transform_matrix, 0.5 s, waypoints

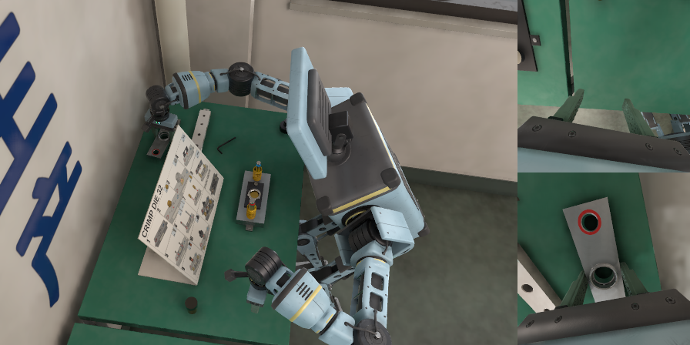R 654 -388 864, 0 1 -100, 90 -44 -1, 56. L 422 338 976, -1 1 -100, -45 -89 0, 70. Base. Camera 590 804 2260, -16 -57 -81, -98 18 6
right matrix: 0.442 0.897 -0.005 0.654 0.897 -0.442 0.005 -0.388 0.003 -0.007 -1.000 0.864; gripper: 0.056
left matrix: 0.892 -0.452 -0.006 0.422 -0.452 -0.892 0.009 0.338 -0.009 -0.005 -1.000 0.976; gripper: 0.070
base: 0.000 0.000 0.000

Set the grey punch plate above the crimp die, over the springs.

right matrix: 0.441 0.897 -0.004 0.654 0.897 -0.441 0.005 -0.388 0.003 -0.005 -1.000 0.938; gripper: 0.046
left matrix: 0.892 -0.452 -0.005 0.422 -0.452 -0.892 0.008 0.338 -0.008 -0.005 -1.000 0.976
